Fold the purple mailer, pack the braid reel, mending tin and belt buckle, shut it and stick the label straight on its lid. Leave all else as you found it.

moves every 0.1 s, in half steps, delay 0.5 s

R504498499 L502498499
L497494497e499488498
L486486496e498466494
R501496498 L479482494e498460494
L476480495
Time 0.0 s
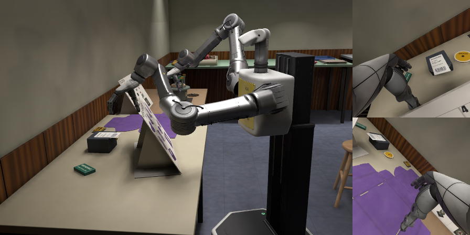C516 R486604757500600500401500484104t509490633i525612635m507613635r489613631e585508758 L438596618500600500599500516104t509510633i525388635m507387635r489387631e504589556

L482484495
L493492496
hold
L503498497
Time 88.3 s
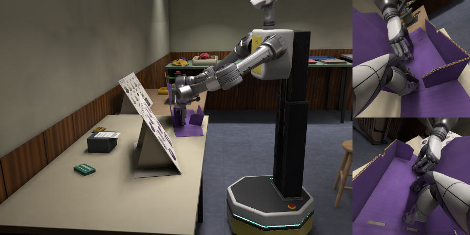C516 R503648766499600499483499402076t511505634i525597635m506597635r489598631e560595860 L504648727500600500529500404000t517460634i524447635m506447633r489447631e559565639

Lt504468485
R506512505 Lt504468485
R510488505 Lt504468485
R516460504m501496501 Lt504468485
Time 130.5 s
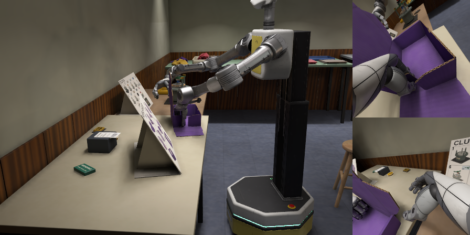C516 R471618798518568429403500476062t512512634i525590635m506590636r489590631e565579880 L504648727499600500529501404000t517460634i524447635m506447633r489448631e560565639

R504500470500498500500 Lt504468485
R512500455496498499500 Lt504468485
R531502464486504496500 Lt504468485
R551504481477512494500 Lt504468485
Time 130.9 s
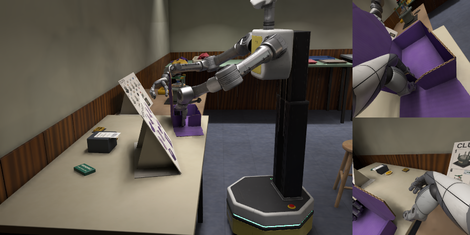C516 R469618798518569430403500476061t512512634i525590635m506590636r489590631e564579879 L504648727499600500529501404000t517460634i524447635m506447633r489448631e560565639

R562506490469518494500 Lt504468485
R563506486467520495500 Lt504468485
R557508473465522496500 Lt504468485
R546506457468522497500t499497500 Lt504468485
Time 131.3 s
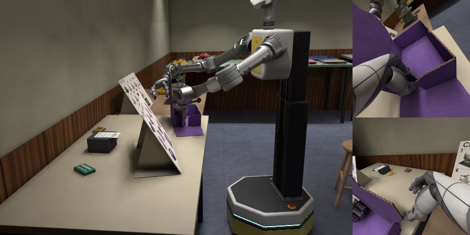C516 R473618791518565426403500477061t512512634i525590635m506590636r489590631e564581878 L504648727499600500529501404000t517460634i524447635m506447633r489448631e560565639

R532504440474524497500t499496500 Lt504468485
R516502433483526499500t499495500 Lt504468485
R492500431492528500500t499495500 Lt504468485
R471500438498528501500 Lt504468485
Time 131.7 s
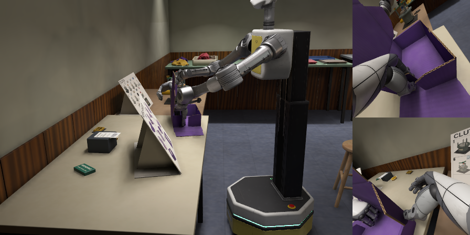C516 R484618787508547412400499491058t513515634i525590635m506590636r489590631e579592882 L504648727499600500529500404000t517460634i524447635m506447633r489448631e560565638

R454500451500522500500t500499500 Lt504468485
R452504466500514500500t500501500 Lt504468485
R470502484498508501500t500503500 Lt504468485
R488500493 Lt504468485
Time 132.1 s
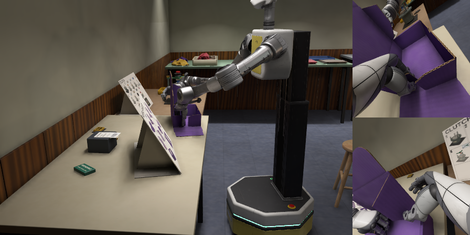C516 R486618777494538408400500506063t512510634i525590635m506590636r489590631e590613866 L504648727499600500529501404000t517460634i524447635m506447633r489448631e560565639

Rt501506501 Lt504468485
Rt501507501 Lt504468485
Rt501508501 Lt504468485
R506502500500500500500t501508500 Lt504468485
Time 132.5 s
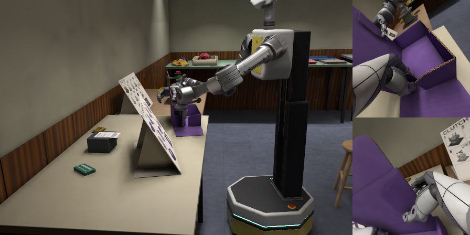C516 R478618770485538409401500516066t511507634i525590635m506590636r489590631e588620851 L503648727499600500529501404000t517460634i524447635m506447633r489448631e559565639

R524502510500494500500t501508500 Lt504468485
R540500524500488500500 Lt504468485
R543500541502482499500 Lt504469485
R535500556502476499500 Lt504468485
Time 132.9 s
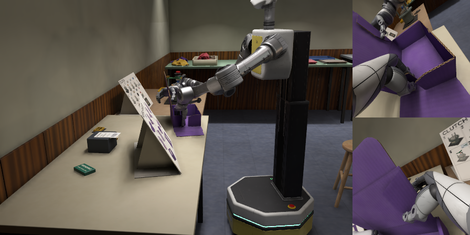C516 R478618770484537409401500517064t512509634i525590635m506590636r489590631e588620851 L503648727499600500529501404000t517460633i524447635m506447633r489448631e560566639

R522494567504474499500t500501499 Lt504468485
R513484571508476500500t500499499 Lt504468485
R512474569515478500500t499497500 Lt504468485
R515472558517484501500t499496500 Lt504468485
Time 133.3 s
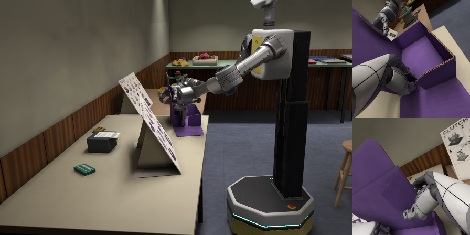C516 R485618774490538408401500510058t513515634i525590635m506590636r489590631e591617861 L503648727499600501530501404000t517460633i524447635m506447633r489448631e560566639

R510480533513490500500 Lt504468485
Lt504468485
R499498498 Lt504468485
Lt504468485
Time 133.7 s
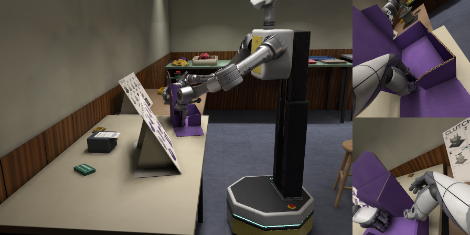C516 R489616787505542410400499494058t513515634i525590635m506590636r489590631e586596883 L503648727499600500530501404000t517460633i524447635m506447633r489448631e560566639

R502500499t500499500i500501500m500501500r500501500 Lt504468485
R515500502509494503500t499496500i500505500m500504500r500505500 Lt504468485
R529500506517486509500t499493500i500507500m500507500r500507500 Lt504468485
R540500507523480514500 Lt504468485
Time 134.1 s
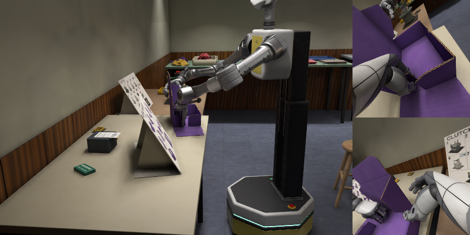C516 R491614792509547412401500490061t512512634i525590635m506590636r489590631e585588888 L503648727499600500530501404000t517460633i524447635m506447633r489448631e560566639

R544502508525476515500e498448530 Lt504468485
R547502509527476515500 Lt504468485
R545500510528476517500 Lt504468485
R546500507528476517500 Lt504468485
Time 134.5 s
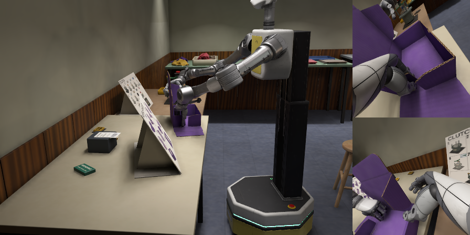C516 R495614793512554417401496484071t512507634i525595635m506595636r489595631e585586891 L503648727499600500530501404000t517460633i524447635m506447633r489448631e560566639

R546502507527476515500 Lt504468485
R548502507525476514500 Lt504468485
R545502505525476515500 Lt504468485
R542502502527476515500 Lt504468485
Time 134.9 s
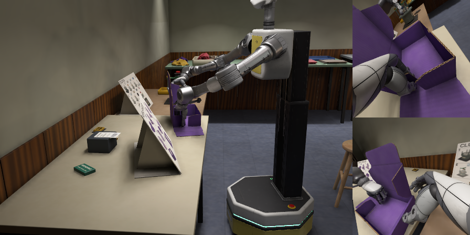C516 R504615796517571431406490466075t511505634i525596635m506597636r489597631e586577896 L503648727499600500530501404000t517460633i524447635m506447633r489448631e560565639

R539502497527476515500 Lt504468485
R535502490527476515500 Lt504468485
R534504480528478517500 Lt504468485
R531506456527482519500 Lt504468485
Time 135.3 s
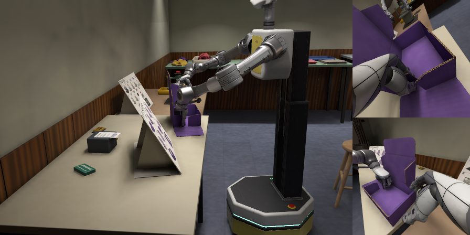C516 R513616798518582446413487452075t511505634i525596635m506597636r489597631e587570900 L503648727499600500530501404000t517460633i524447635m506447633r489448631e560565639

R527510429527484519500 Lt504468485
R517510408527486521500 Lt504468485
R506510400527488521500 Lt504468485
R495512406525490520500 Lt504468485
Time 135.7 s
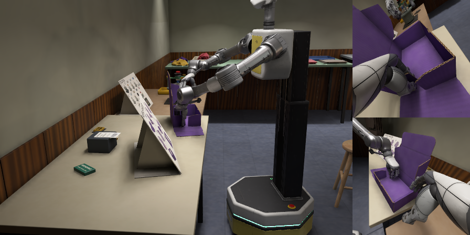C516 R520617798515593466424489436075t511505634i525596635m506597636r489597631e586567900 L503648727499600500530501404000t517460633i524447635m506447633r489448631e560565639

R484516417521490515500 Lt504468485
R460528428516494506500 Lt504468485
R438540439514498498500 Lt504468485
R439560455509500495500 Lt504468485
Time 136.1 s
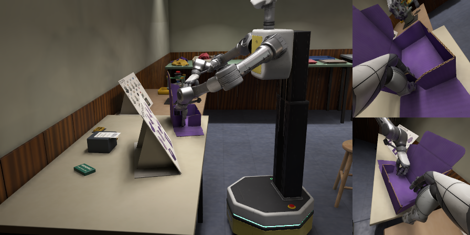C516 R523620782503599486432492427075t511505634i525596635m506597636r489597631e575581888 L503648727499600500530501404000t517460633i524447635m506447633r489448631e560565639

R453574474 Lt504468485
R472576490 Lt504468485
R482570495498500501500 Lt504469485
R491560497 Lt504468485
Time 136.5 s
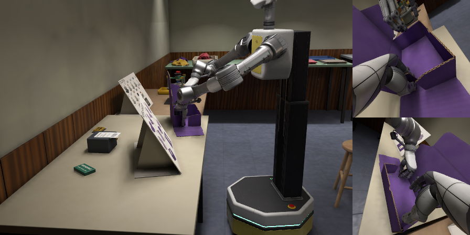C516 R516625767499600499436498423075t511505634i525596635m506597636r489597631e561587870 L503648727499600500529501404000t517460633i524447635m506447633r489448631e560565639

R496554501 Lt504468485
R498546501 Lt504468485
R501544502 Lt504469485
R500530500 Lt504469485
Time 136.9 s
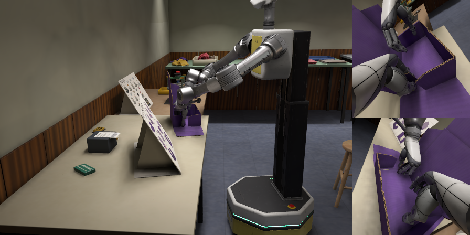C516 R509641763500600501436501423075t511505634i525596635m506597636r489597631e560593863 L503648727499600501529501404000t517460633i524447635m506447633r489448631e560565639

Lt504469485
Lt504469485
Rm500503501 Lt504469485
Rt500502500 Lt503475490i497515493m500505498r500503499
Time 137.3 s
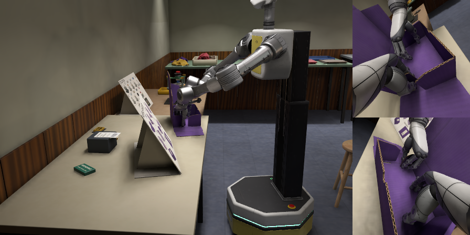C516 R508648763499600500436499423075t511505634i525596635m506595635r489597631e563597862 L503648727499600501529501404000t517460633i524447635m506447633r489448631e560565639

Rt500502501 Lt501490497i499506498m500502499r500501499
Ri500501501m500504502 Lt500501500i501500500m500499500r500499500
Ri500502501 Li501499500
Rm500505502 Lt500501500i500498500m500499500r500499500
Rt500502500 Lt500501500i500498500m500499500r500499500
Rt500502500m500506501 Lt499503500i500496500m500497500r500497500
Lt499507500i501489500m500492500r500492500
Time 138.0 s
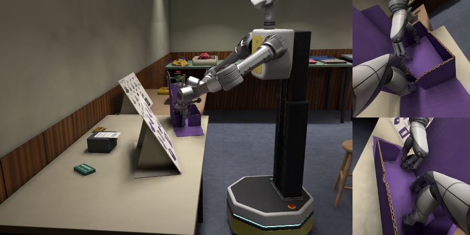C516 R508648763499600500436499423075t511504634i525596635m506595635r489597631e563597861 L504648727499600501529501404000t517461633i524446636m507446633r489447631e559565639

Ri500503499 Lt498512501i501482499m500488501r500489500
Rt500502500m500506501 Lt497515501i501477497m500486501r500487500
Rt500502500m500507501 Lt497520502i501467498m500486502r500485500
Lt495527502i500471498m500488501r500490500
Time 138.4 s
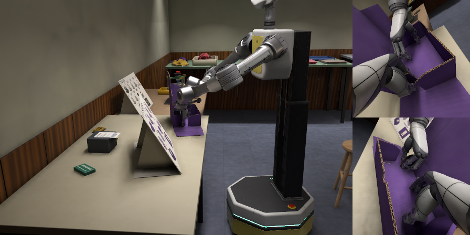C516 R508648763499600499436499423074t511505634i525596636m506595635r489597631e563597861 L504648728499600501529501404001t517462633i523447635m507444633r489445631e559566639

Rt500503501 Lt495531502i500479498m500484502r500489500
Rm500508502 Lt494533502i500499502m500483502r500492500
Rt500503501i500499500 L503522489t494533502i501510504m500484503
Ri500498500m500508502 L503518489t498511502i501507504m500494502
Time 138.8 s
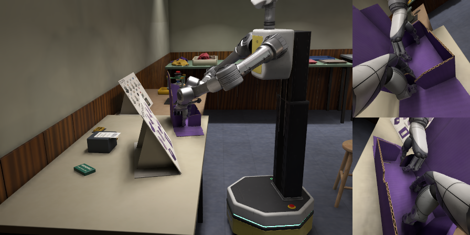C516 R508648763499600500436499423076t511504634i525598635m506595635r489597631e563597861 L504649728499600500529501404024t516466631i524419633m506431633r489429631e559566639

L501512489t499505502i500505502m500501501
L502504491t501496500i500505500m500504500
Rm500509502 L502498493t500498500i500505500
Lt501496500i500505500
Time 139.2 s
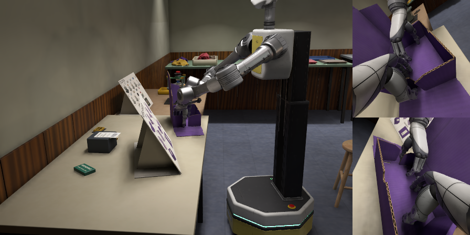C516 R508648763499600500436500423075t511505634i525598635m507596635r489597631e563597861 L504648728499600500529500404052t513483633i525413635m506416635r489419631e559566639

R504526505m500511502 L500494500
Rt501504500 L499476498t501485498i499507499m500504499
L499450496t500499500i500501500m500500501
Rt501504500m500512502 L500428494t500498500i500502500m500500501
